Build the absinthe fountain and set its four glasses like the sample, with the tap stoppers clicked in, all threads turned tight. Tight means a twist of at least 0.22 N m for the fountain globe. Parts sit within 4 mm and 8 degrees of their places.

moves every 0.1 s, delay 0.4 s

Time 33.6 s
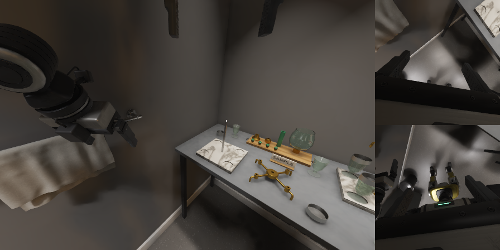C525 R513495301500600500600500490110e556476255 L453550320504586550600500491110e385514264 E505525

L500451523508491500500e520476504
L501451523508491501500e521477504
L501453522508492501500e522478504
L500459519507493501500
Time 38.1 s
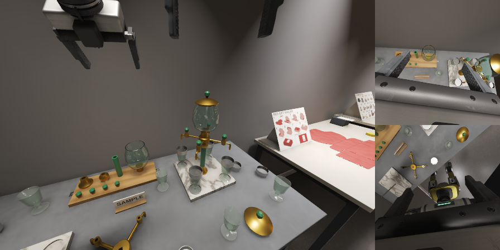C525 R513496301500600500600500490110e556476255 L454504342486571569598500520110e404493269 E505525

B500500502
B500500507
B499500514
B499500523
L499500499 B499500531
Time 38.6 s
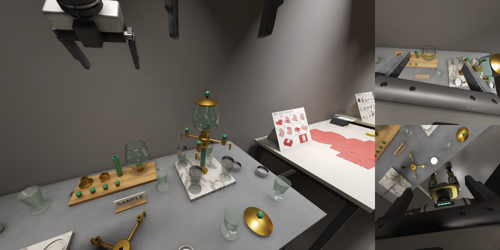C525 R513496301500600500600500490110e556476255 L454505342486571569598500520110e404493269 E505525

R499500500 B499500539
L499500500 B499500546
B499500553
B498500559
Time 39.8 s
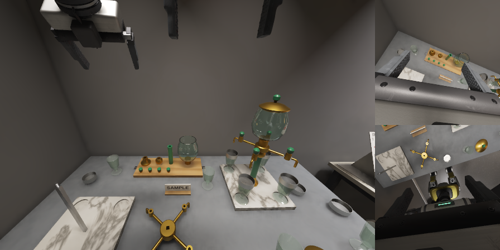C525 R512496301500600500600500490110e557476254 L453505341486571569598500520110e405493272 E505525

B498500584
L499500500 B497500583
B497500580
B498500577
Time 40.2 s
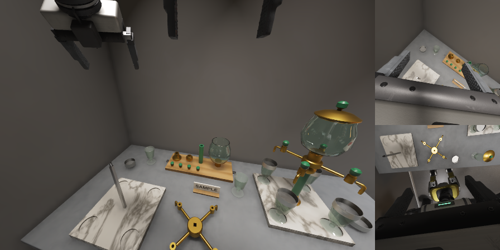C525 R512496301500600500600500490110e557476254 L453505341486571569598500520110e405493272 E505525

B498500574
B498500570
B498500564
B498500558
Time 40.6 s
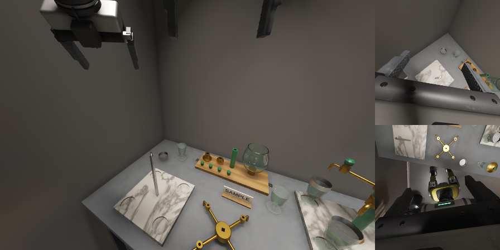C525 R512496301500600500600500490110e557476254 L453505341486571569598500520110e405493272 E505525

L501500500 B498500552
R501500500 B499500546
L501500500 B499500538
L501500501 B499500530
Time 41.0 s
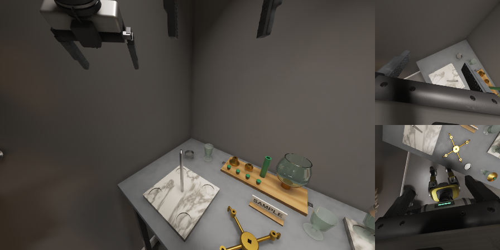C525 R512496301500600500600500490110e557476254 L453505341486571569598500520110e405493271 E505525

B499500522
L501500500 B500500515
R501500500 L502500500
hold
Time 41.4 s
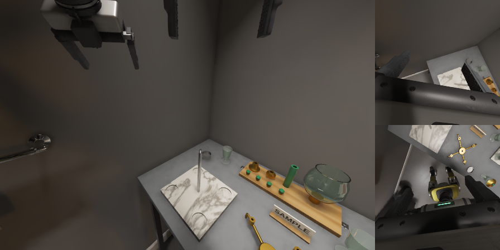C525 R512496301500600500600500490110e557476255 L453505341486571569598500520110e404493270 E505525

hold
L500500500
hold
hold
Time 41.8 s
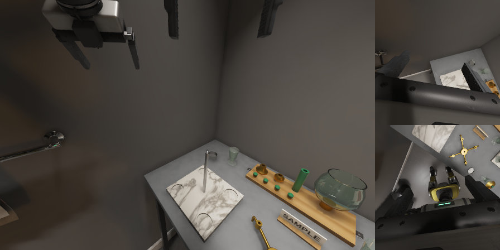C525 R513496301500600500600500490110e556476255 L454505342486571569598500520110e404493269 E505525

hold
E499501
E484512
E456531
E427552
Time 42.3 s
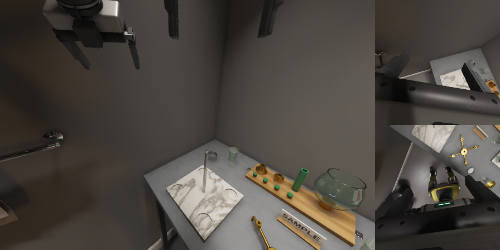C525 R513496301500600500600500490110e556476255 L454505342486571569598500520110e404493269 E505525

E411563
E417559
E443540
hold
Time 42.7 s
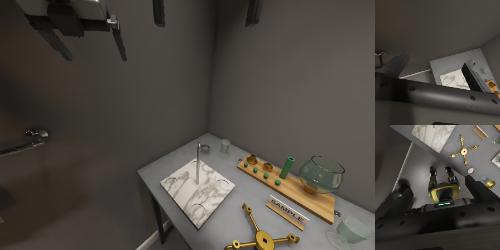C529 R505494302500600500600500500110e553474260 L443503336479571568596500529110e400491259 E500529

hold
hold
hold
hold
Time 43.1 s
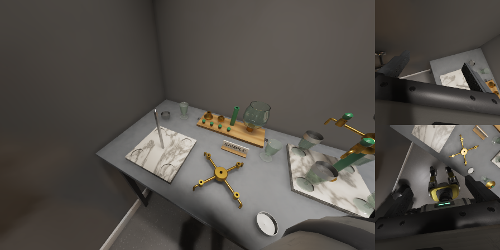C542 R481489300500600500595500531110e540469275 L411498313459571558582500558110e395486227 E481542

hold
R506515511503501501460e516503513
R512530523505501502460e532507525
R516539531507501503460e538508525
R517541533508501503484e536511523
R517543533508502503500e534515524
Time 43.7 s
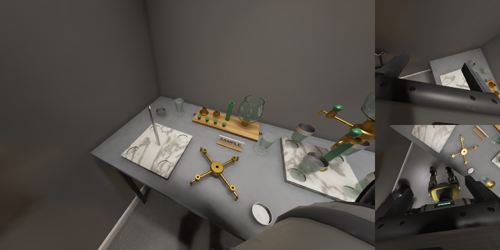C543 R480488299500600500594500533110e539468276 L409497311458571557580500560110e395485224 E480543

R517543534508502503500
R518543536508502502500
R518543535508502502500
R517542535508502502500e523514511
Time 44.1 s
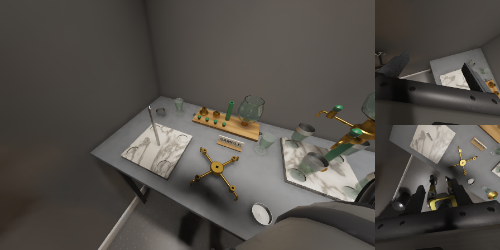C543 R486503311496599510595500532055e553472286 L409497311458571557580500560110e395485224 E480543

R517542536508502502500e520514510
R517542536507502502500e518515511
R517542536507502502500e516516511
R517541536507502502500e514518512
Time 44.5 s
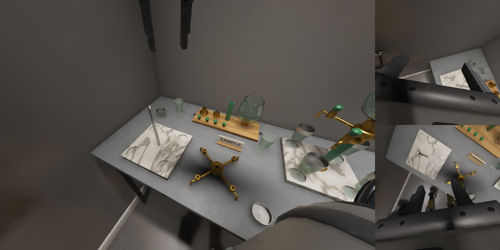C543 R493522326493597522596500529055e566479294 L409497311458571557580500560110e395485224 E480543

R517541536507502502500e515526517
R517541537507503502500e515532520
R517542537508503502500e513533518
R516542536508503502500e511533516
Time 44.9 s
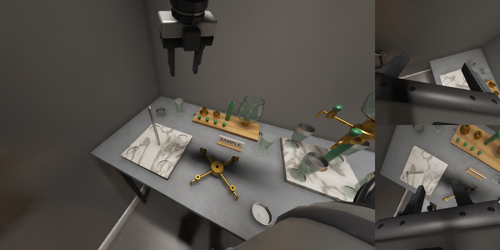C543 R501540341491594532597500526055e574485299 L409497311458571557580500560110e395485224 E480543

R516541536508503502500e509532514
R516541536508503502500e508533513
R517542536508504501500e506534512
R517542536508504501500e503531510
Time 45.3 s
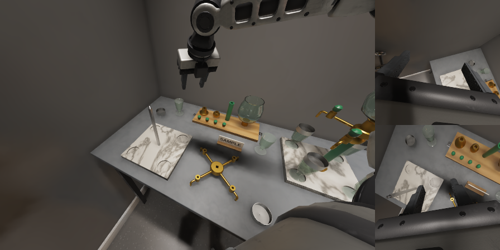C543 R508558357490590542597500523055e580498306 L409497311458571557580500560110e395485224 E480543

R516541536508504501500e501532509
R516541536508504501500e500533508
R517542536508504502500e495529508
R517542536508504502500
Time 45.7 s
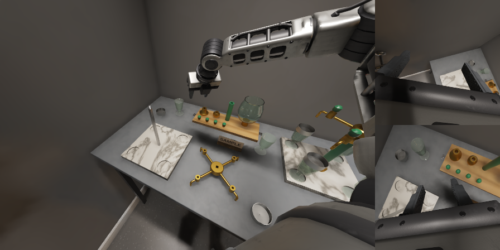C543 R516577372490585553598500518055e583512312 L409497311458571557580500560110e395485224 E480543

R516541535508504501500
R515536532507503500500
R512530527506503500500
R507517517
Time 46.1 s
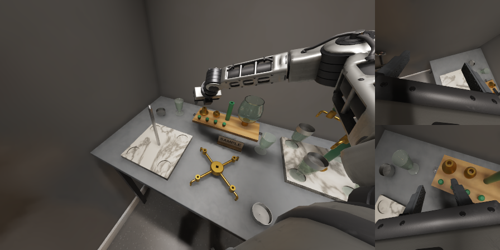C543 R523595387492578562599500512055e583525316 L409497311458571557580500560110e395485224 E480543

hold
hold
hold
hold
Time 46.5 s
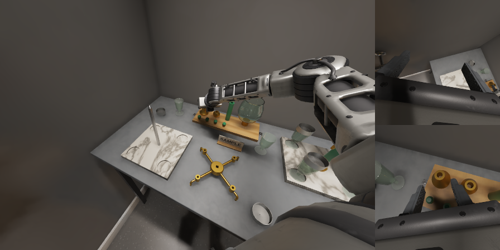C543 R530611400495572570600499507055e578536318 L409497311458571557580500560110e395485224 E480543

hold
R499499501
hold
hold
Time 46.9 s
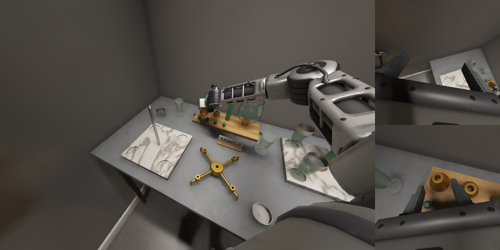C543 R530612402495571570600500507055e577537319 L409497311458571557580500560110e395485224 E480543

hold
R500510511
R500520522
R500522522e475515505
R499516516
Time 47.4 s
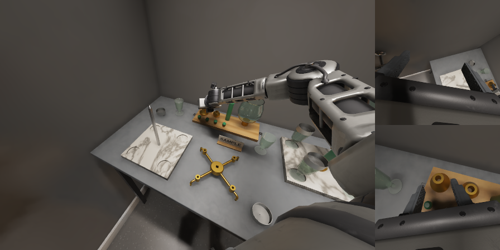C543 R530612402496571570600500507055e577537319 L409497311458571557580500560110e395485224 E480543

R500508509
R500503503
hold
hold
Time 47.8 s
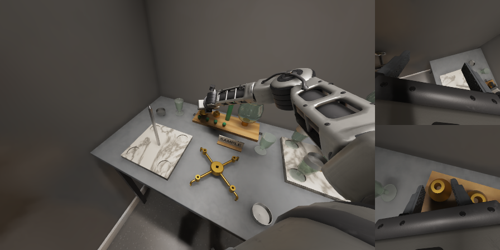C543 R530619410496571570600500507055e570543320 L409497311458571557580500560110e395485224 E480543

hold
hold
R501501500
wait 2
R501500500
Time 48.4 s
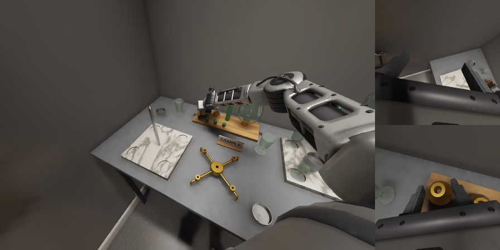C543 R530621411495571570600500507055e567545321 L409497311458571557580500560110e395485224 E480543

hold
hold
R500500500500500501463
hold
R500500500500500500500
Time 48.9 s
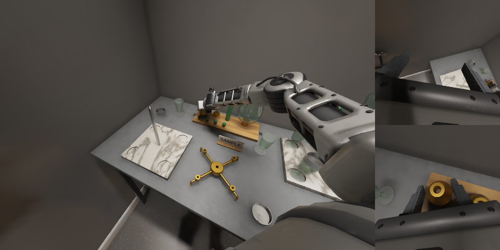C543 R530621411496571570600500507055e567545321 L409497311458571557580500560110e395485224 E480543

hold
R500493499
R500480499e511492499
R496466496
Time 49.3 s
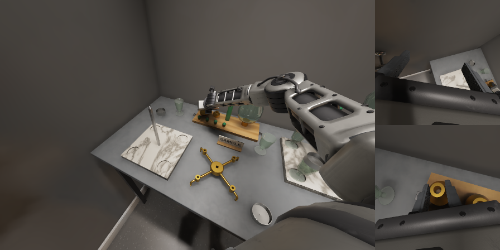C543 R530621411495571571600501507031e567545321 L409497311458571557580500560110e395485224 E480543

R489459488
R480460480501500500500
R475464473
R471468469
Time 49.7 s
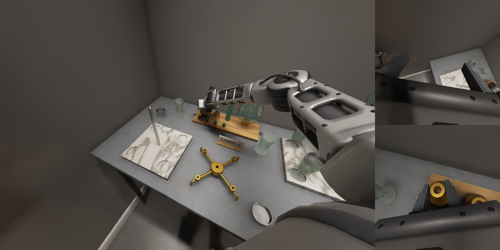C543 R530617411495571570600500507030e569543320 L409497311458571557580500560110e395485224 E480543

R469470468e499481499
R469471467e495481500
R468471467e492481500
R468470467
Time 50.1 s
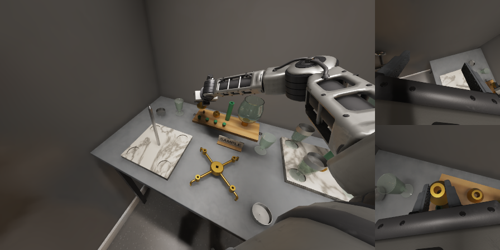C543 R523601403495570571600500507030e575534319 L409497311458571557580500560110e395485224 E480543

R469470467499500500500
R469469468
R470468469
R471467469e480480499
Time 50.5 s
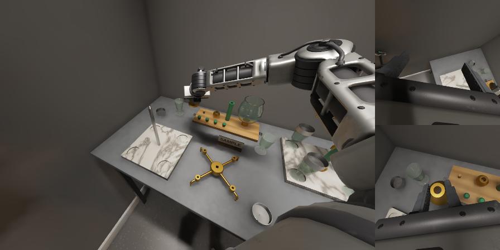C543 R510589389495570571600500507030e573526319 L409497311458571557580500560110e395485224 E480543

R471467469e480477497
R471469468
R469471467
R468475466
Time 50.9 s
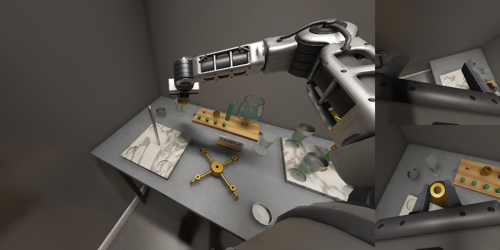C543 R497575376495571570600500507030e567520319 L409497311458571557580500560110e395485224 E480543

R466480465e466485494
R467487468e466487493
R472495473
R481501482
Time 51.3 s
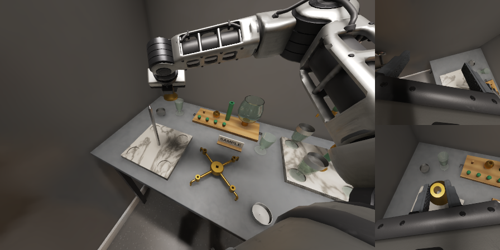C543 R484562362495571570600500507030e558511318 L409497311458571557580500560110e395485224 E480543

R492501492
hold
hold
hold
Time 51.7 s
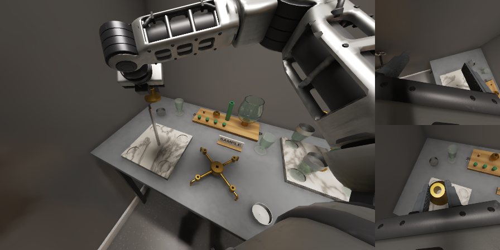C543 R470556349495571570600500507030e544506316 L409497311458571557580500560110e395485224 E480543

R499502500
R499505501499500500500
R499509501
R500513500
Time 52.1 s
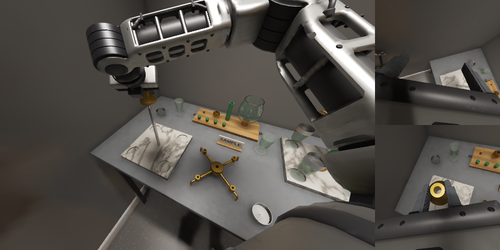C543 R468557346495571570600500507030e542506316 L409497311458571557580500560110e395485224 E480543

R500518499
R500523499
R500534500e495514504
R500544500e493520505
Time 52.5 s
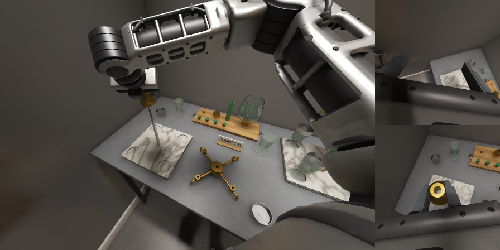C543 R468559347495572570600500507030e541508316 L409497311458571557580500560110e395485224 E480543

R500549499e492524505
R500550499e490526504
R500550500e490526503
R500550500
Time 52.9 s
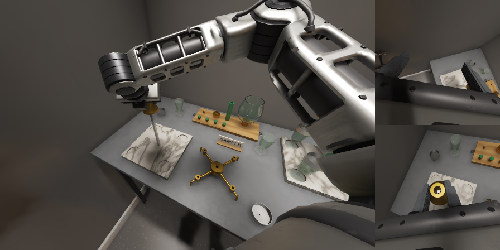C543 R468569347495572570600500507030e540513318 L409497311458571557580500560110e395485224 E480543

R501550500
R501549499
R500544499e491525497
R500536499
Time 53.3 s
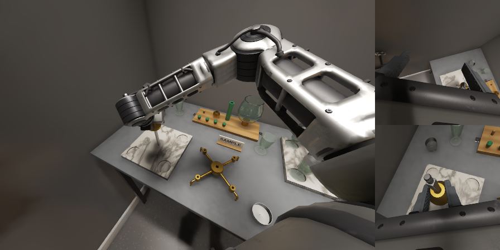C543 R468591347495572570600500507030e536523320 L409497311458571557580500560110e395485224 E480543

R500525500
R500515500
R500506499
hold
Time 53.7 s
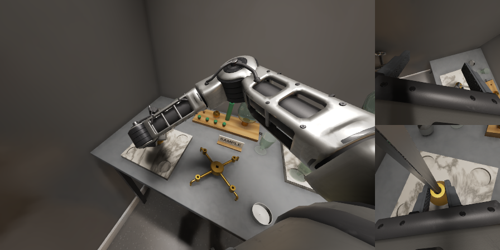C543 R468612347495572570600500507030e532537320 L409497311458571557580500560110e395485224 E480543

hold
R500501500499500500514
hold
R500500500500500500500
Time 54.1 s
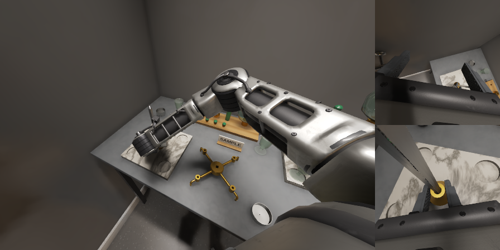C543 R468620347495571570600500507030e530542319 L409497311458571557580500560110e395485224 E480543

hold
R500498498
R501487488
R503476478500501500500
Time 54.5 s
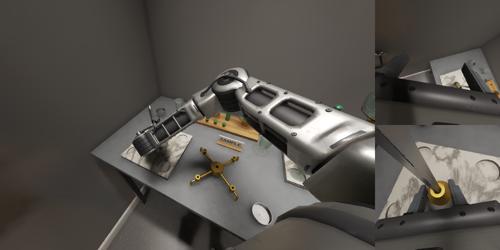C543 R468620347495572569600500507044e531542319 L409497311458571557580500560110e395485224 E480543

R511472474500506500500e501482502
R521475477499512500500e502484500
R534482488499516500500
R545489500499519500500
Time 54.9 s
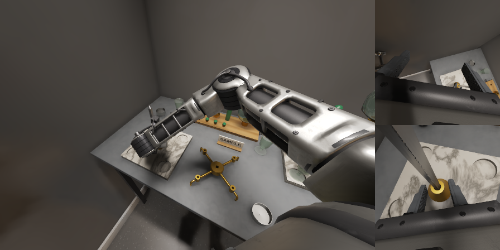C543 R468616343495572570600500507044e531541319 L409497311458571557580500560110e395485224 E480543

R550494511500520500500e527495506
R550496520500519499500
R549496527500519499500
R547495531500519500500
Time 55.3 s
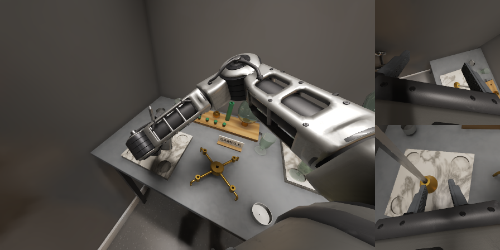C543 R479607336507572569599500489044e534534320 L409497311458571557580500560110e395485224 E480543

R545493534500519500500e529495501
R543492536500518499500e525493500
R541491537501518499500e521495499
R540491537501518500500e519496498
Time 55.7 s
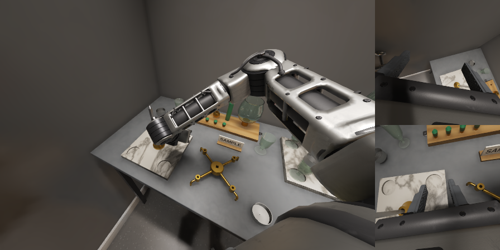C543 R500605345527572564592500461044e547533322 L409497311458571557580500560110e395485224 E480543

R540489537501518500500
R540487536501519499500
R541489534500519499500
R542492533500519499500e504502500
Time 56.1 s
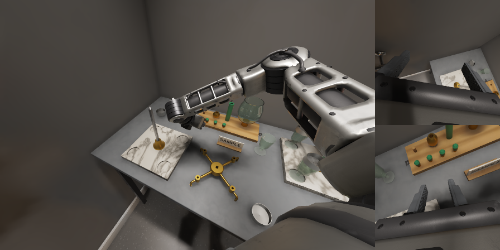C543 R519602360543572554578500438044e559531322 L409498311458571557580500560110e395485224 E480543

R544492532500519500500e503502500
R542493531501518500500e499503500
R536494527501515499500e493504501
R526494522501512499500e488505502
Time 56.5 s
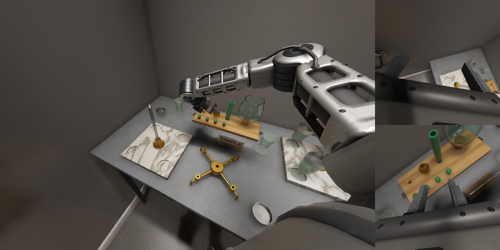C543 R536596375557571540558500418044e564530322 L409496311458571557580500560110e395485225 E480543

R514496512
R504498504500502500500
hold
hold
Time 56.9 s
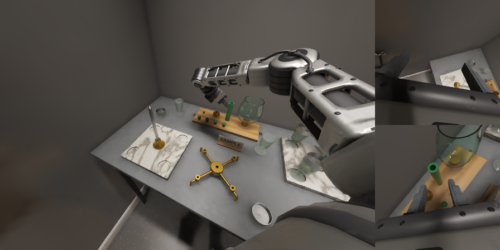C543 R553594387566571525535500407044e563532322 L409497311458571557580500560110e395485224 E480543

hold
hold
R508509503
R516518507
R521523508
